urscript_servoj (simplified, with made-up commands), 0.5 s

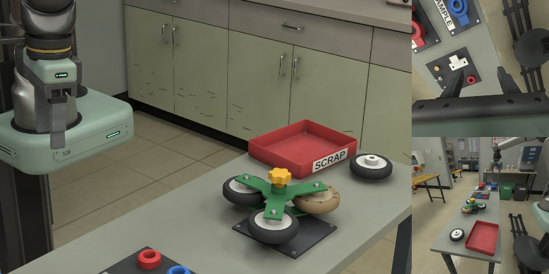R joints 36 23 7 84 -8 72 -99, 497 -292 254, -2 -8 -100, -95 31 0, 61. Torso joints 452. Camera 1283 -805 662, -61 67 -42, 74 67 0
servoj([0.6256, 0.4004, 0.1236, 1.4696, -0.1359, 1.2581, -1.7284])
rq_move(113)
set_torso([0.452])

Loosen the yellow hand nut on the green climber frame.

servoj([0.4297, 0.4272, 0.1694, 1.4560, -0.1976, 1.2663, -1.5311])
